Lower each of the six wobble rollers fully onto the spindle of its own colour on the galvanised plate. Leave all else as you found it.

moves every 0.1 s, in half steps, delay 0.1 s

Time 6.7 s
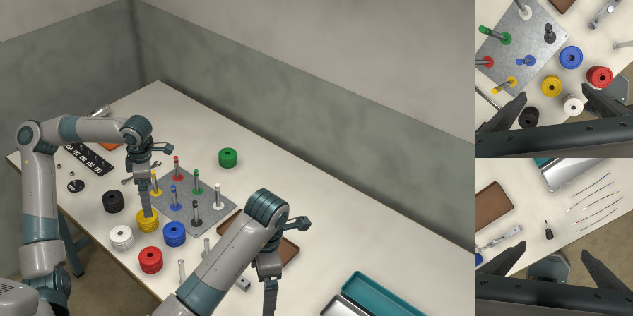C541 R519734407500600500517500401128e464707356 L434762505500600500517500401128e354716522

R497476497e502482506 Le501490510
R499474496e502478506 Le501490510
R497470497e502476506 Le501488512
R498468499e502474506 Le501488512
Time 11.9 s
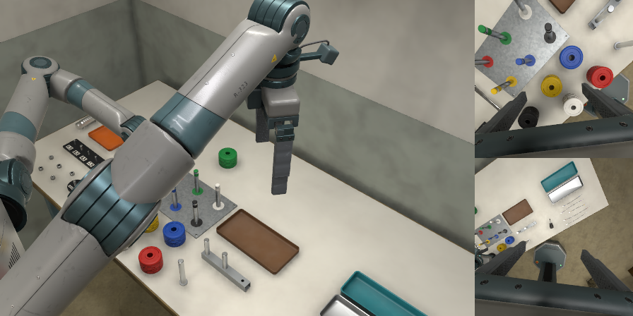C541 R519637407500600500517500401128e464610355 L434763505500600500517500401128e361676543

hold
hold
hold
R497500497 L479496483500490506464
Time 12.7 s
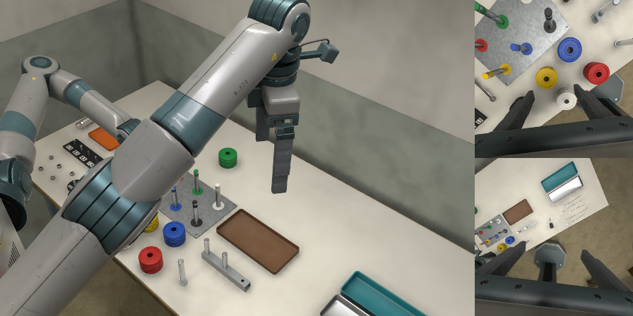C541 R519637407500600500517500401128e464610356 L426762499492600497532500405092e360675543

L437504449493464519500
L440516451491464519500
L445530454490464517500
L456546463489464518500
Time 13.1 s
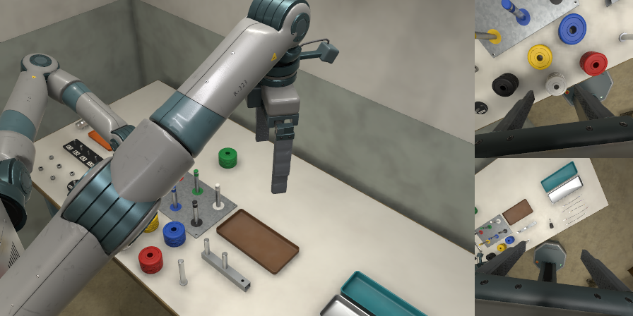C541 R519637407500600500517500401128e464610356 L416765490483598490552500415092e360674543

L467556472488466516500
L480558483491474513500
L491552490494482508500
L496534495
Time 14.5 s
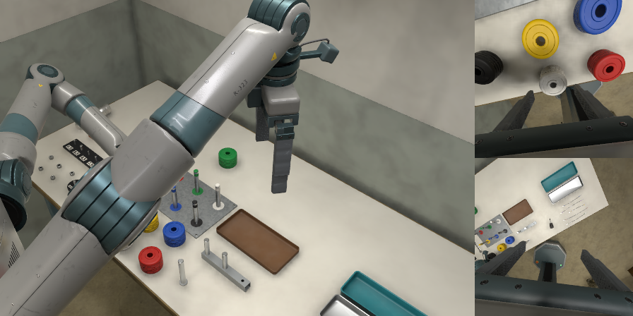C541 R519637407500600500517500401128e464610356 L411777486477595480567501426092e361682543

L498498499
hold
hold
L498530499
L498562501
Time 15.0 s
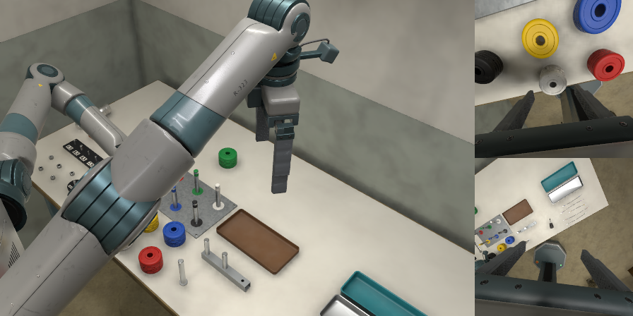C541 R519637407500600500517500401128e464610356 L411777486477595480567501426092e361683543

L498578501
L500568500500500500495
L499542498
L499520496
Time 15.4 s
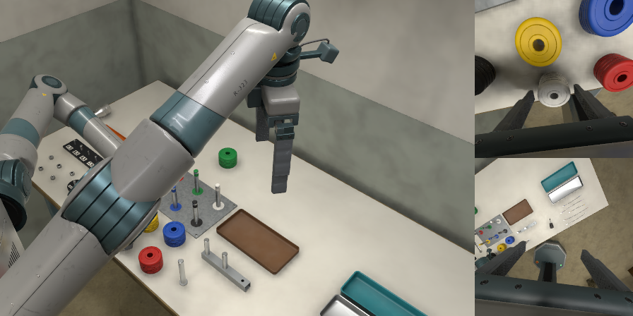C541 R519637407500600500517500401128e464610356 L412790487477595479567500426087e360694542

R496498493
L498500499
hold
L498498499500500500460
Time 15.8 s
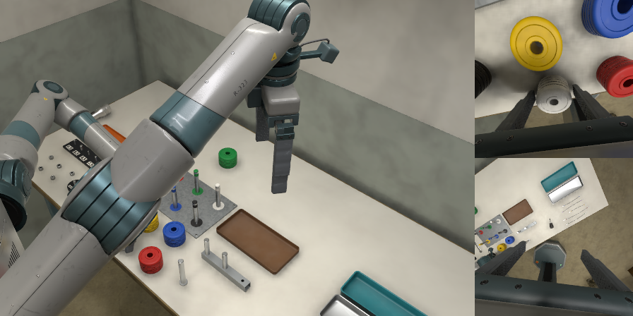C541 R519637407500600500517500401128e464610356 L411791487477595479567500426087e360695542

L499498498500500500460
L499498498500500500460
L499500498502500499490
L499500498502500499490
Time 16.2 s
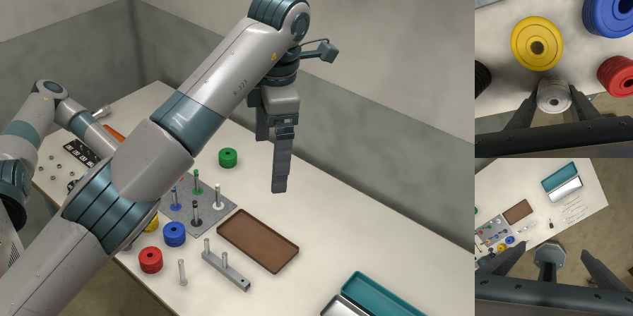C541 R519637407500600500517500401128e464610356 L411791487477595479567500426070e360695542

L499500498500500500490
hold
hold
hold
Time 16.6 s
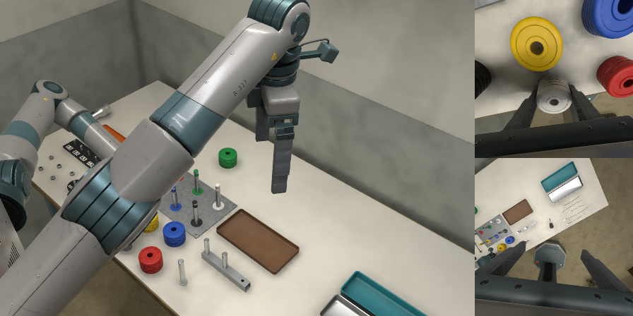C541 R519637407500600500517500401128e464610356 L412791487477595479567500426070e360695542

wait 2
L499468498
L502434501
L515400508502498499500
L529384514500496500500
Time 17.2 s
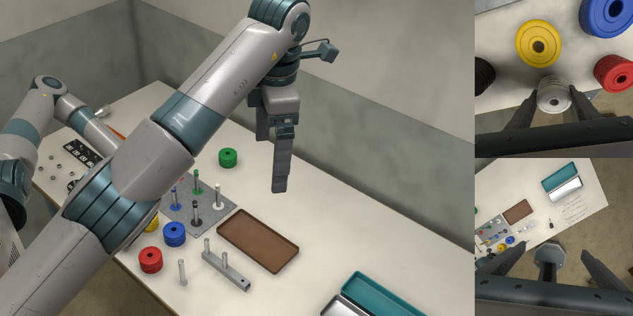C541 R519637407500600500517500401128e464610356 L412783488477595480567501426070e361688543

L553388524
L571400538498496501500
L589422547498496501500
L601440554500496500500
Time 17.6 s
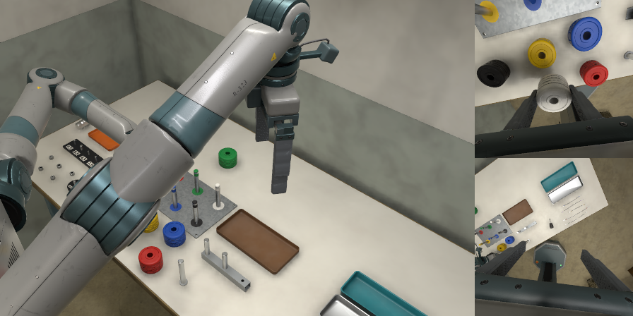C541 R519637407500600500517500401128e464610356 L424765494478595479569500428069e363689543

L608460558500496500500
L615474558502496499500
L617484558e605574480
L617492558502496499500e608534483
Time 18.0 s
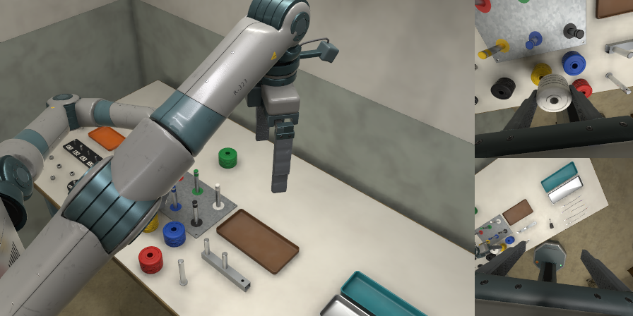C541 R519637407500600500517500401128e464610356 L444760504478595477571500430069e377709540

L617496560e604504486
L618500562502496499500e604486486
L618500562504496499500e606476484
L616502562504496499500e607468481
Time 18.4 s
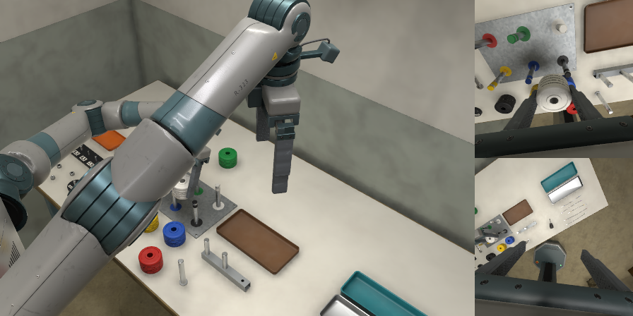C541 R519637407500600500517500401128e464609355 L464759515477595476573500431069e395707537

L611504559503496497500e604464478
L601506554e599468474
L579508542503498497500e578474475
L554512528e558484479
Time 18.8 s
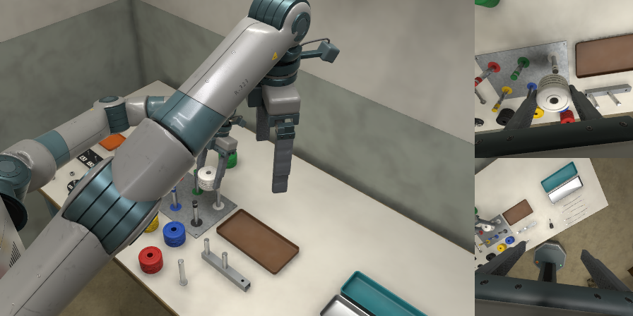C541 R519637407500600500517500401128e464609355 L482761525478595476574500433069e412702533

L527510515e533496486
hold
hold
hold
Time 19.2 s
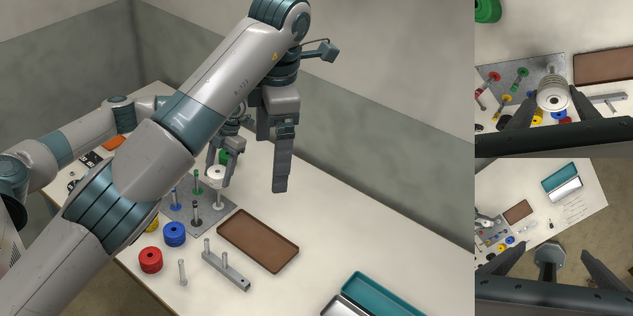C541 R519636407500600500517500401128e464610356 L486762527479595477574500433069e415701532

hold
hold
hold
L497504497
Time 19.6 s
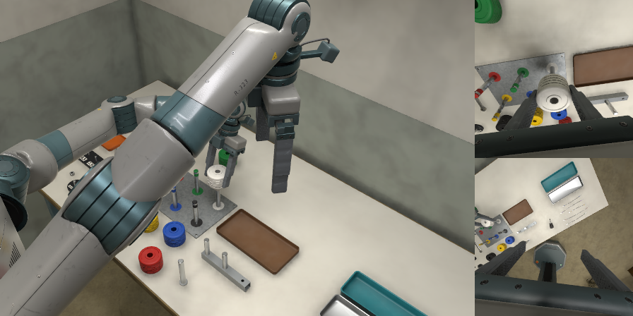C541 R519637407500600500517500401128e464610356 L486762527479595477574500433069e415701532

L494510495
L494516493
L496516495
hold
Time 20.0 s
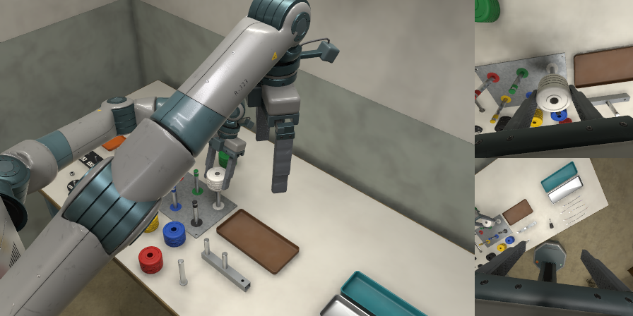C541 R519637407500600500517500401128e464610356 L486765527479595477574500433069e415702532

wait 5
L497496497
hold
hold
hold
L499516496
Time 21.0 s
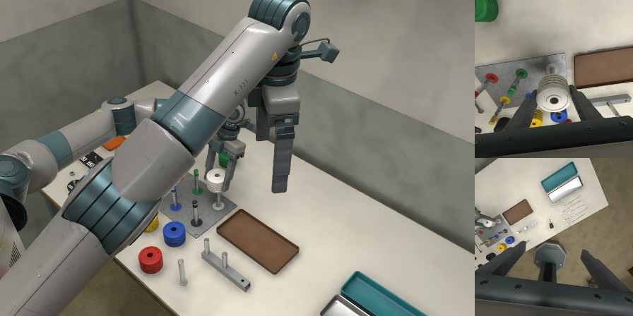C541 R519637407500600500517500401128e464610356 L486766527479595477574500433069e415703532

L499540498
L497570497
L497584497
L497584497
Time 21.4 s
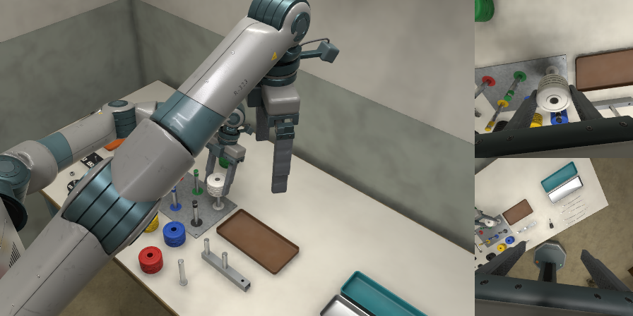C541 R519636407500600500517500401128e464610356 L486774527479595477574500433069e415707531

L499572498
L498554499
L499536496
L497520497
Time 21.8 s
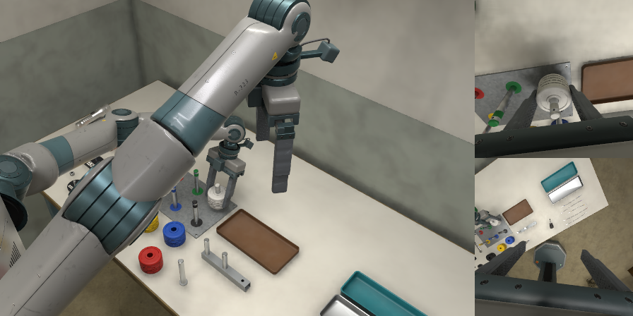C541 R519637407500600500517500401128e464610356 L486787527479595477574500433069e416712529

L499510498502500499515
hold
hold
hold
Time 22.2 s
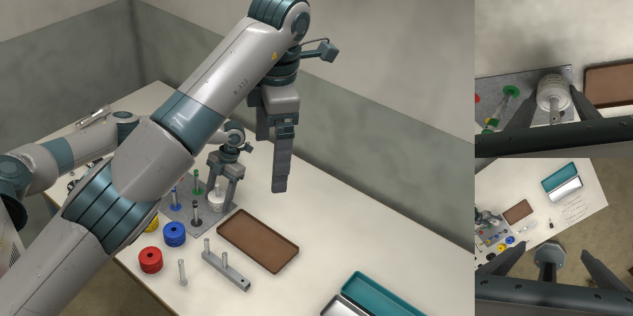C541 R519636407500600500517500401128e464610356 L486789527479595477574500433069e416713528

hold
hold
hold
hold
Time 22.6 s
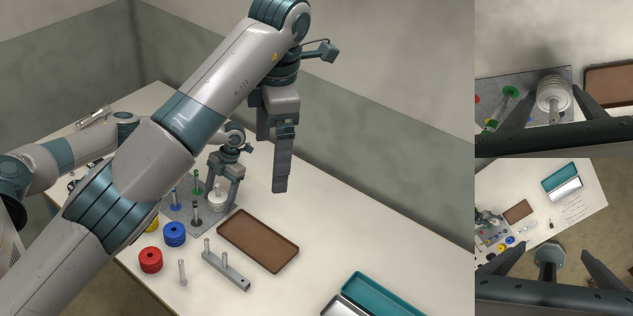C541 R519637407500600500517500401128e464610356 L486790527479595478574501433084e416713528

hold
hold
L496466495
L491436490499500498508
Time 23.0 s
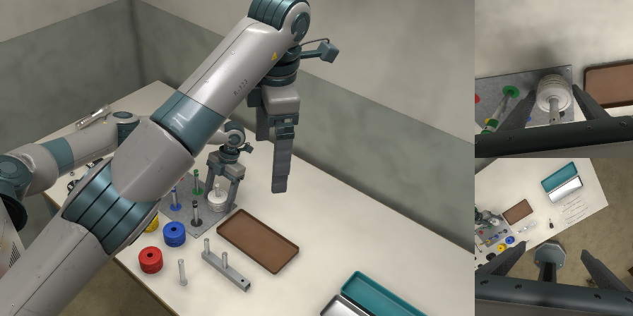C541 R519636407500600500517500401128e464610356 L486790527479595478574501433084e416712529

L473418472505508494500e462462528
L453426451509518489500
L431446428515526485500
L419466415514530483500
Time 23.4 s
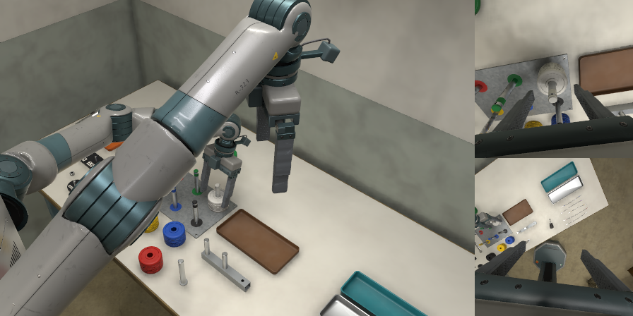C541 R519637407500600500517500401128e464609355 L481777521482597483570500428092e405706535

L413482407513532482500
L412494405513532482500
L414500404511530482500
L416504406510530483500
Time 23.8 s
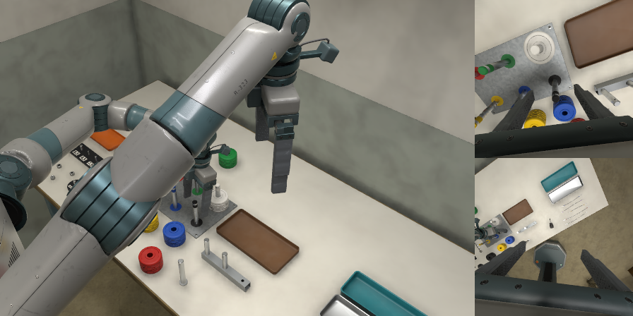C541 R519637407500600500517500401128e464609355 L466774506491600496555501416092e391702539

L429510421506524486500
L447516438503516489500
L468516461
L484510480499504498500
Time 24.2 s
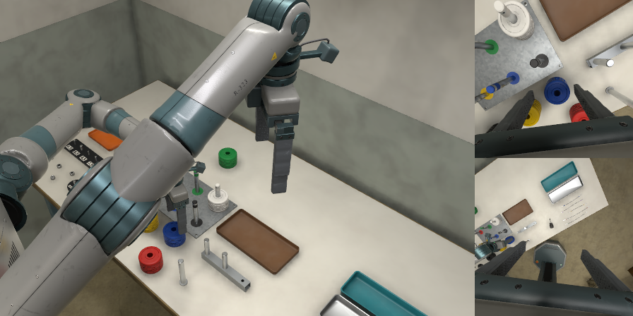C541 R519636407500600500517500401128e464609356 L455776493500600501543501410092e385701541

hold
L497498497
hold
L498498499
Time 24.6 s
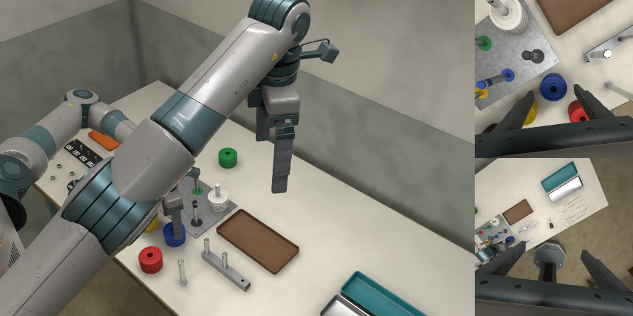C541 R519637407500600500517500401128e464609356 L453777492500600500542500409092e385701541

L499522498
L499552498
L498570499
L498568499500500500495
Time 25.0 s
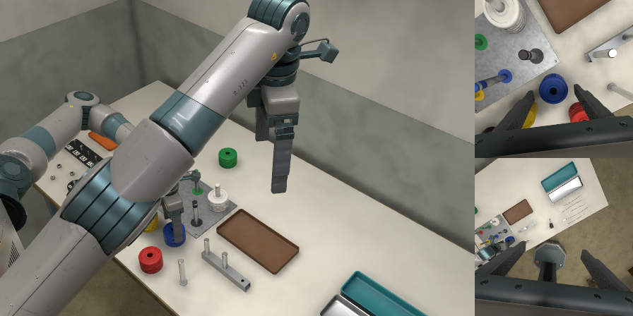C541 R519637407500600500517500401128e464609355 L454785492500600500542500409092e385704540

L498548499
L499524498
L499506498
hold
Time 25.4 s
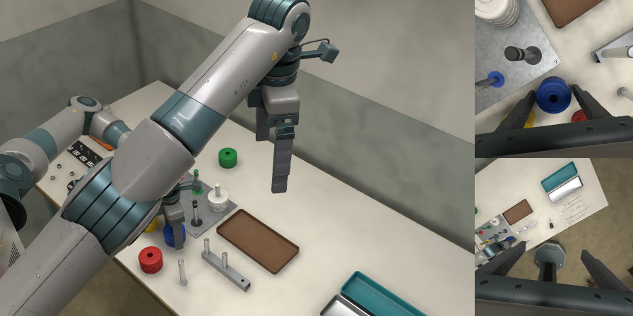C541 R519637407500600500517500401128e464609355 L453791492500600500542500409087e385707539

hold
L499498498500500500460
L499498498500500500460
L499498498500500500460
L499498498500500500490
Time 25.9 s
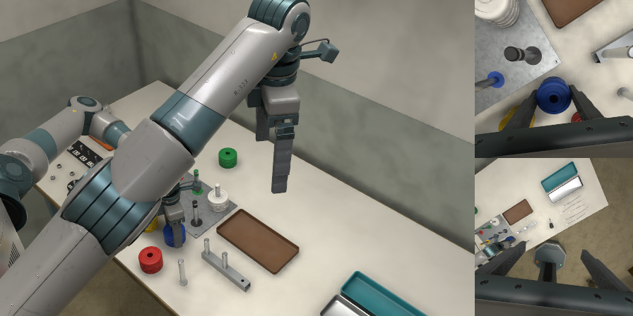C541 R519637407500600500517500401128e464609356 L454791492500600500542500409069e385707539

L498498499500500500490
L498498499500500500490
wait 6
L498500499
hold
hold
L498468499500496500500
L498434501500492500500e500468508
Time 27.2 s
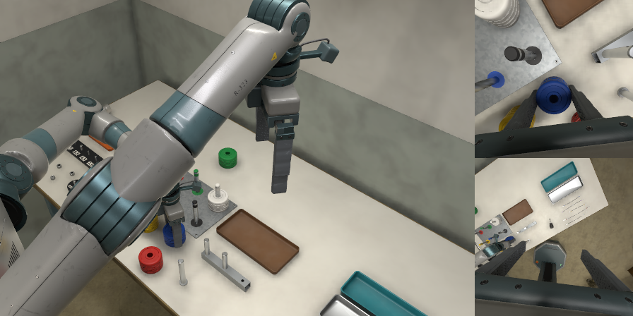C541 R519637407500600500517500401128e464609356 L453791492499600500543500410070e385707539

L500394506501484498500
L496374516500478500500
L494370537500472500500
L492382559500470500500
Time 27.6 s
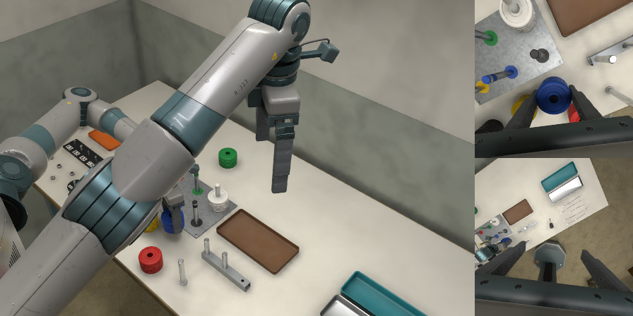C541 R519637407500600500517500401128e464610356 L453771495500600500553500415070e382697542

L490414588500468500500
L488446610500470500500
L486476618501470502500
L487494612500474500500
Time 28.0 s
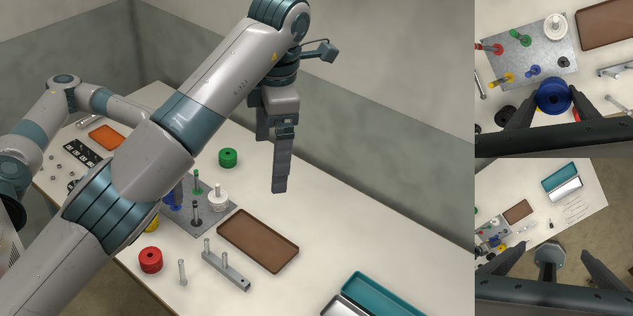C541 R519637407500600500517500401128e464610356 L451760513500600500568500427070e372688543

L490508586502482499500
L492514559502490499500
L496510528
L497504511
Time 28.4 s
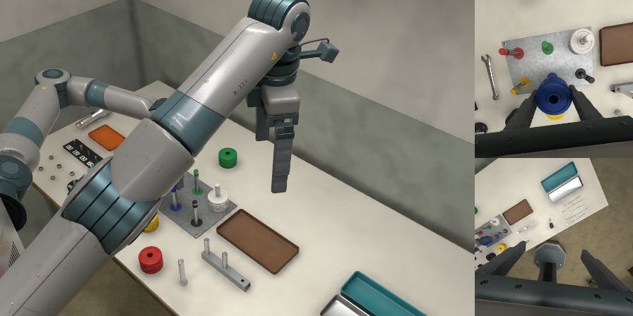C541 R519637407500600500517500401128e464610356 L450762526500600500574500433070e368686543

hold
hold
hold
L497508497
L499520496
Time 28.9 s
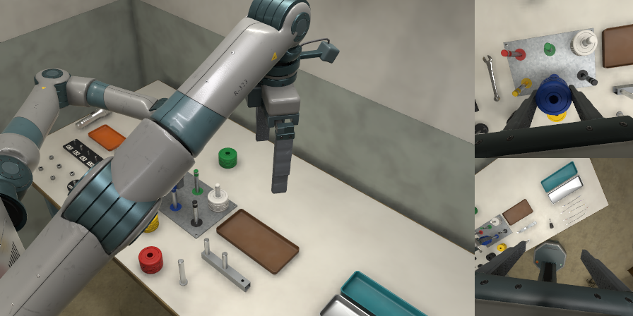C541 R519637407500600500517500401128e464610356 L450763526500600500574500433070e367686543

L499526496
L499522496
L498512499
hold
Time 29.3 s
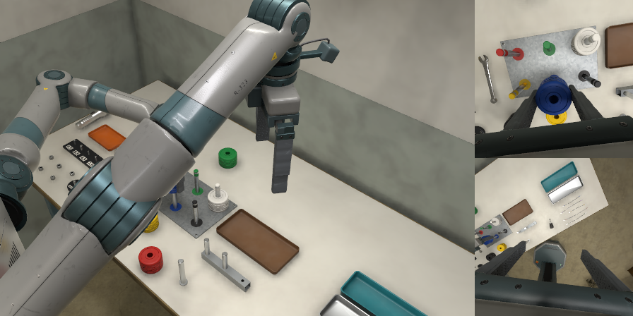C541 R519637407500600500517500401128e464610356 L450767526500600500574500433070e368687543

hold
hold
L499518496
L499542496
L499570496
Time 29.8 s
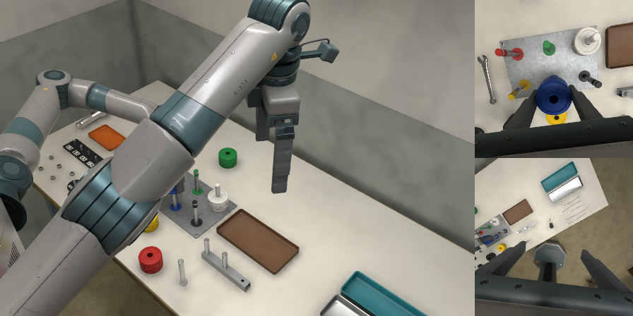C541 R519637407500600500517500401128e464610356 L450769526500600500574500433070e368688543

L499584498
L498584499
L498572499
L498552499
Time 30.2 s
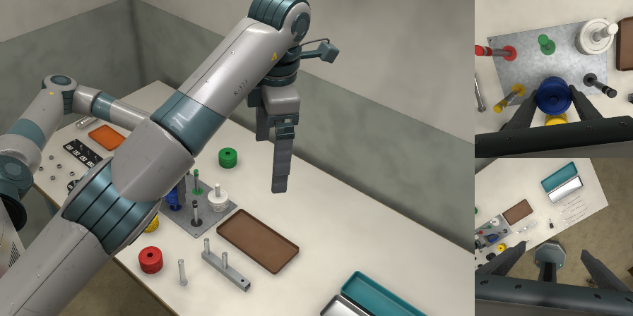C541 R519637407500600500517500401128e464610356 L450784526499600500574500433070e371693543

L497536497
L497520497
L498512499502500499515
hold
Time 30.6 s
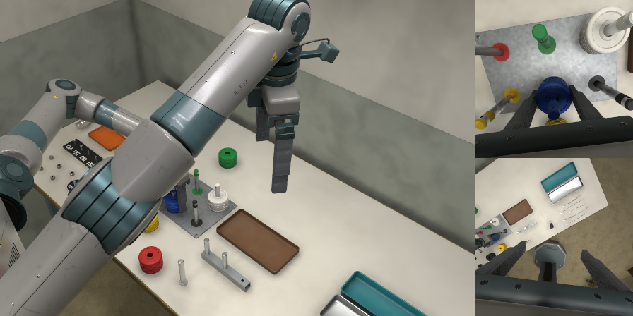C541 R519637407500600500517500401128e464610356 L450791526500600500574500433074e372695543

L499498498
hold
hold
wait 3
L498472499
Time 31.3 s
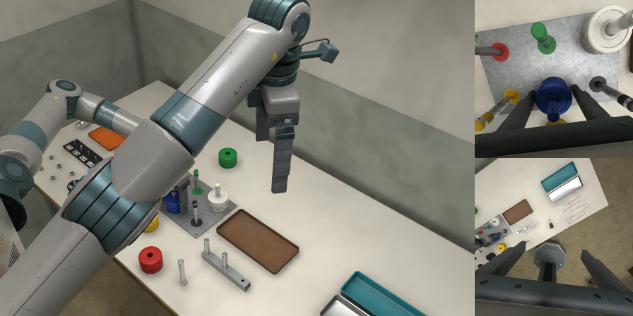C541 R519637407500600500517500401128e464610356 L450791526500600501574501433085e372695543

L496444495500500500508
L483418484
L466414468
L445430447
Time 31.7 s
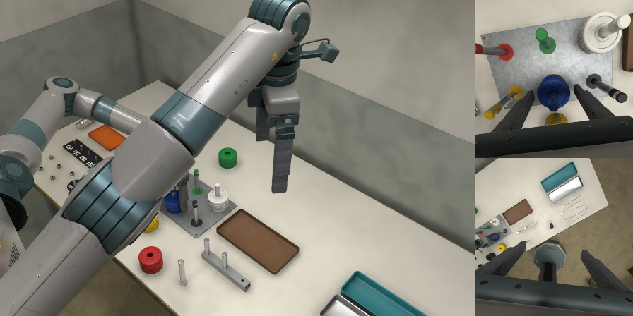C541 R519637407500600500517500401128e464610356 L449782524500600501574500433093e368690543

L431456433
L422480425
L423498429
L439510441
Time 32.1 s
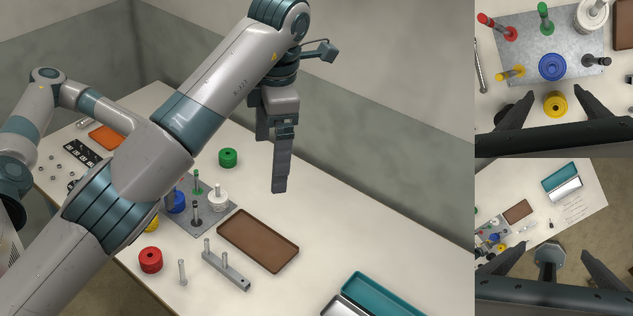C541 R519637407500600500517500401128e464610356 L437775513500600501574501433093e360682543

L454518457
L476514476
L488506489
hold
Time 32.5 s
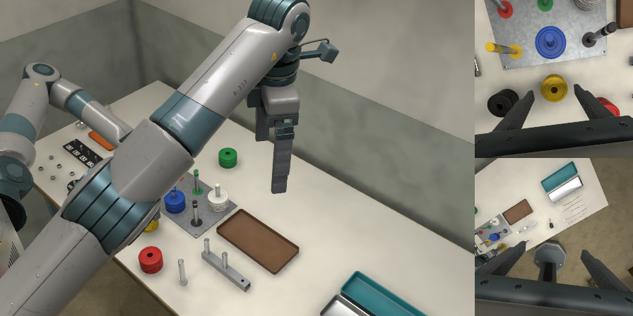C541 R519637407500600500517500401128e464610356 L430777507500600501574501433093e359681543

hold
hold
L498530499
L499558498
L498574499
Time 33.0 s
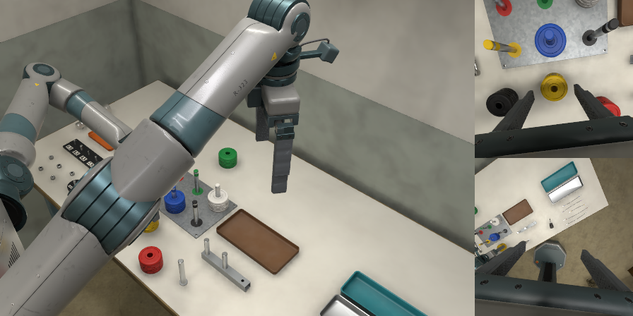C541 R519637407500600500517500401128e464610356 L430780507500600501574500433093e360683543

L499564498500500500495
L498542499
L499520498
hold
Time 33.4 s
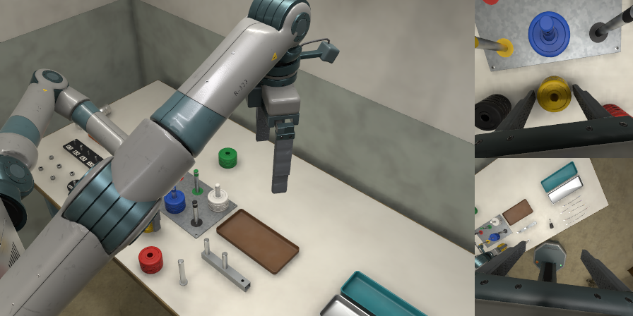C541 R519637407500600500517500401128e464610356 L430791507499600500574501433088e362687543

hold
hold
L498500499500500500460
L498500499500500500460
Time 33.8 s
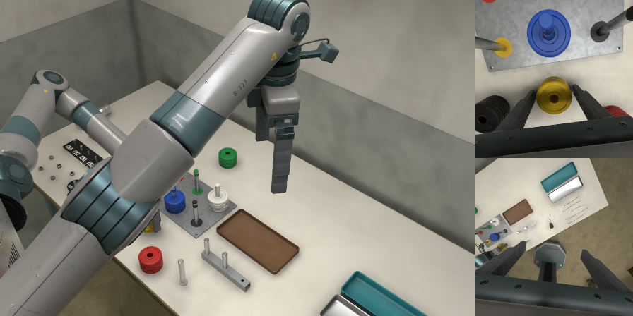C541 R519637407500600500517500401128e464610356 L430791507500600500574500433086e363687543

L498500499500500500460
L498500499500500500490
L499500498500500500490
L499500496500500500490
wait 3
L498500499
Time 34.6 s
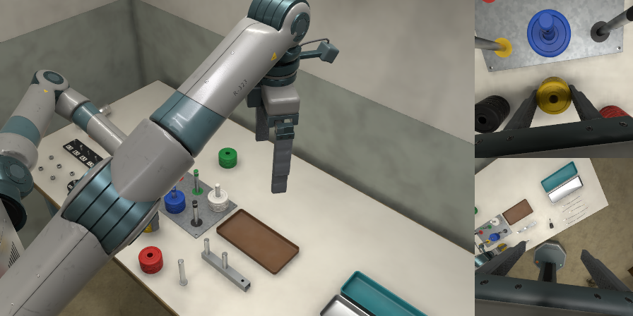C541 R519637407500600500517500401128e464610356 L430791507500600500574500433070e363687543

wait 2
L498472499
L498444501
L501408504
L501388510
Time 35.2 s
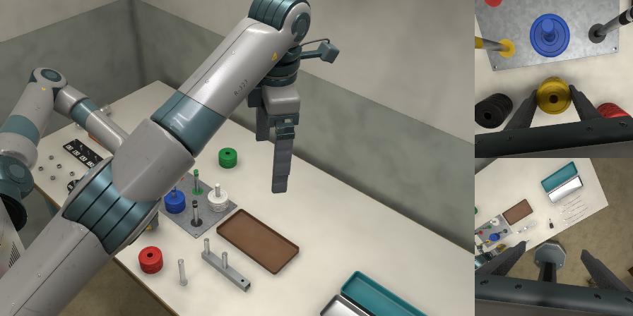C541 R519637407500600500517500401128e464610356 L430784507500600500574500433070e360684543

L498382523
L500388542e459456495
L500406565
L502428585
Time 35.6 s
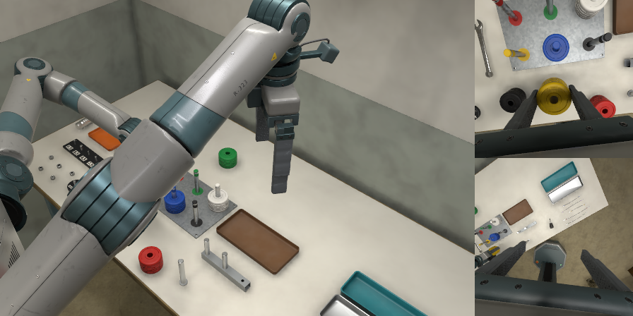C541 R519637407500600500517500401128e464610356 L430764514500600500574500433070e353675542

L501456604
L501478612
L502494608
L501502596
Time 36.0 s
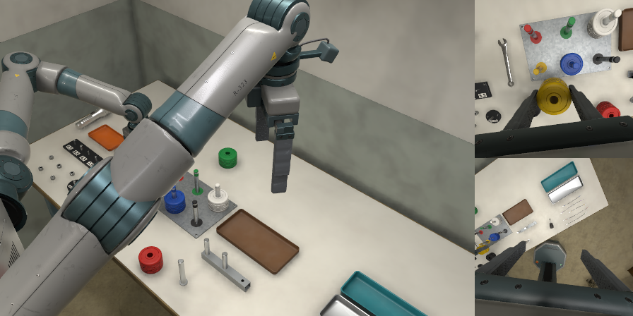C541 R519637407500600500517500401128e464610356 L431759533500600499574500433070e349671541

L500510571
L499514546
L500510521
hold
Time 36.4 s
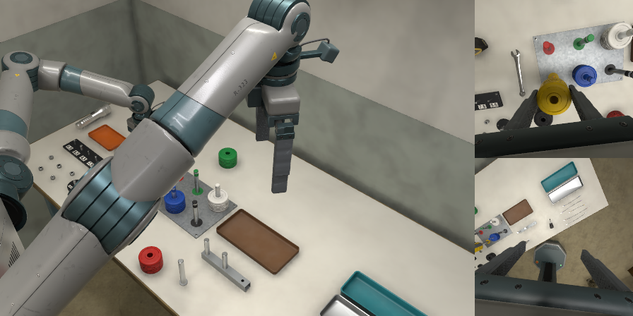C541 R519637407500600500517500401128e464610356 L431762543500600500574500433070e349671541

hold
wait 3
L502502499
L504506501
L502508501
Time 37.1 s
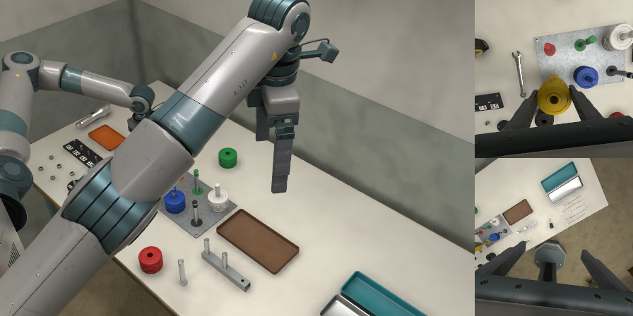C541 R519637407500600500517500401128e464610356 L431762543500600500574500433070e350672541

L500508500
L498510501
L498512499
L499508498
